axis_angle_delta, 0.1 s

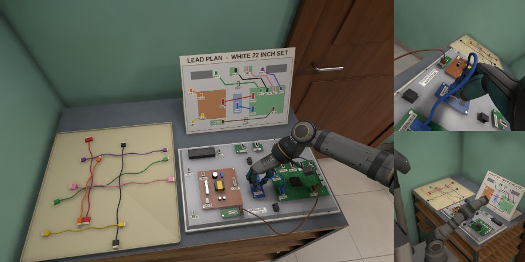R 478 186 911, -25 4 -97, 4 100 3, 4, tips 13 30 104, 19 47 106, 3 48 105. Base. Camera 208 414 1601, 58 -7 -81, -12 -99 0

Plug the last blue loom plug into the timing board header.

position: 0.5 -0.2 -0.1; rotation: 0.29 0.95 -0.11 9.4; gripper: 0.0; thumb: 0.2 1.3 -0.5; index: -0.1 -0.9 -0.3; middle: 0.0 -0.3 -0.1
base: 0.0 0.0 0.0
